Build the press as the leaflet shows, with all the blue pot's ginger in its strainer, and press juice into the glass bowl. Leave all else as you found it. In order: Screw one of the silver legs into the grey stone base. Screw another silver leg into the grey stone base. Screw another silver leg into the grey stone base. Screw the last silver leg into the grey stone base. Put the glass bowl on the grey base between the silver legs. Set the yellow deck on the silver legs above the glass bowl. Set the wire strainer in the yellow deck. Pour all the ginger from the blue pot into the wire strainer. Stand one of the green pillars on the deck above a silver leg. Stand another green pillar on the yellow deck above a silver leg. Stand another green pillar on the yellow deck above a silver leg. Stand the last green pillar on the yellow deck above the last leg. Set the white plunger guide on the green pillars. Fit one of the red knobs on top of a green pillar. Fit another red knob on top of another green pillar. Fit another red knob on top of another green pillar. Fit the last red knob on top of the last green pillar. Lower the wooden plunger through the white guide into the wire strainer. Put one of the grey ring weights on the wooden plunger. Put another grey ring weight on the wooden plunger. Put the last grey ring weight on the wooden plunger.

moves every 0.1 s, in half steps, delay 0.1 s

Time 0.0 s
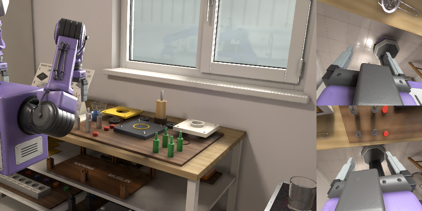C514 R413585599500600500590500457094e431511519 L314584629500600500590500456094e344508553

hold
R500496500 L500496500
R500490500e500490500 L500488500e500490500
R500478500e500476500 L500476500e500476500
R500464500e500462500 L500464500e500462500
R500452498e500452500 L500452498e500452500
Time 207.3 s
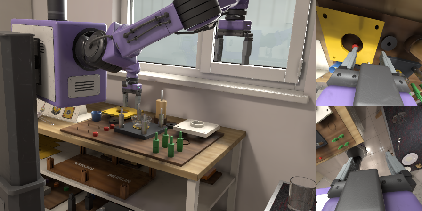C514 R564527512500600500569500428094e525489439 L472610669500600500585500448068e400532633

L502556501
L502556501
L499540502
hold
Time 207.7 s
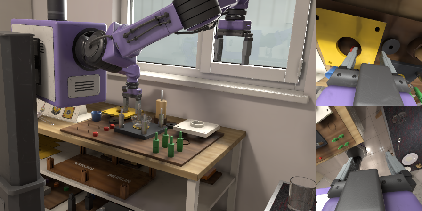C514 R564527512500600500569500428094e525489439 L473618669500600500585500447068e403536631

hold
L500500500500500500460
L500500500500500500460
L500500500500500500460
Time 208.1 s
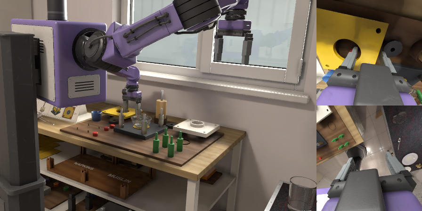C514 R564527512500600500569500428094e525489439 L472620669500600500585500447052e403536631

L500500500500500500490
L500500500500500500490
L500500500500500500490
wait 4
L501478498e492496503
L501454494500502500500e480484508
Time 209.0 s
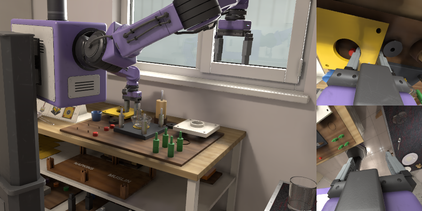C514 R564527512500600500569500428094e525489439 L473619669500600500585500447050e403536631

L501428479500516500500e469470514
L505412458500534500500e464460516
L506408436502548501500e462458515
L508410424502556501500e465462512
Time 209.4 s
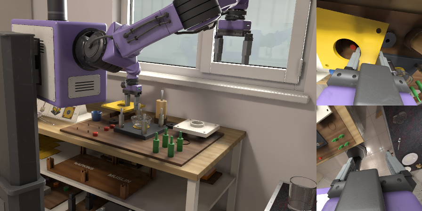C514 R564527512500600500569500428094e525489439 L473607663501600500576500435050e397530634

L510420414499562502500
L511432408499566502500
L510448401499574502500
L511464394499578502500e493490501
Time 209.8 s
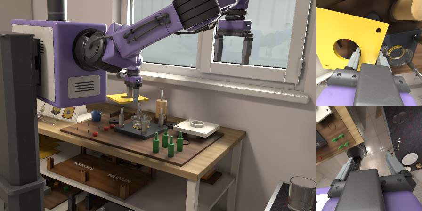C514 R564527512500600500569500428094e525490440 L475595649500600500547500412050e393525635

L511476390499582502500e503502499
L514482389499582502500
L514488389500582500500
L514492389500582500500
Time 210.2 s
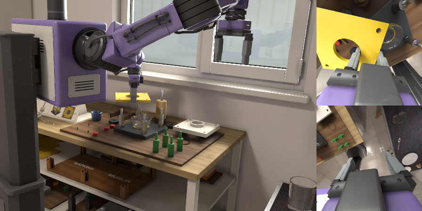C514 R564527512500600500569500428094e525489439 L477592631500600500502500400050e394525635

L512500388500582500500e529510494
L513506391500580500500e532514493
L510512405500570500500e533520491
L509514422500558500500
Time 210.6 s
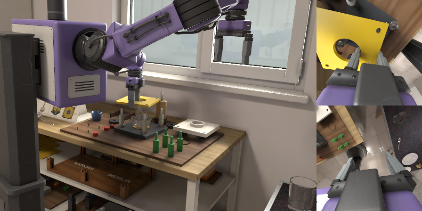C514 R564528512500600500569500428094e525490439 L479593613500600500457500410050e399527634

L504510451500536500500
hold
hold
hold
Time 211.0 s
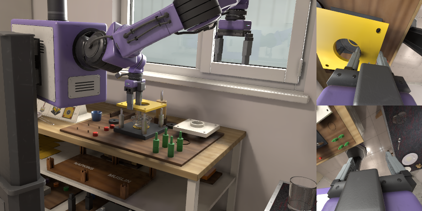C514 R564527512500600500569500428094e525489439 L480594607499600500443500418050e401529633

hold
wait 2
L502508501501500498500
L501516503
L501524503
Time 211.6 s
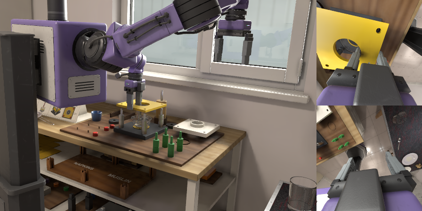C514 R564527512500600500569500428094e525490439 L480595606500600500443500418050e401529633

L501522503503500499500
L502516501
L500508500501500498500
hold
